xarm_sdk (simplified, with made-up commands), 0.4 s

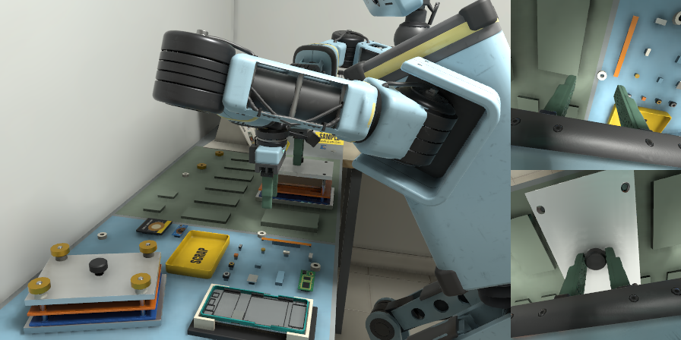R 387 -65 869, -1 0 -100, -29 96 1, 28. L 354 160 851, -1 0 -100, -29 96 0, 55. Base. Camera -13 914 1221, 44 -83 -35, -87 -48 3
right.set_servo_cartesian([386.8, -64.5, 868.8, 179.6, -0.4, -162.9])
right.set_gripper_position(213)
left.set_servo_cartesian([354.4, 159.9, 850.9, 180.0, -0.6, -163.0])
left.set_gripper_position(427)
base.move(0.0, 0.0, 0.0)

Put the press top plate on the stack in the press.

right.set_servo_cartesian([386.9, -64.7, 843.9, 179.6, -0.3, -162.9])
right.set_gripper_position(13)
left.set_servo_cartesian([354.2, 160.0, 850.8, 180.0, -0.6, -163.0])
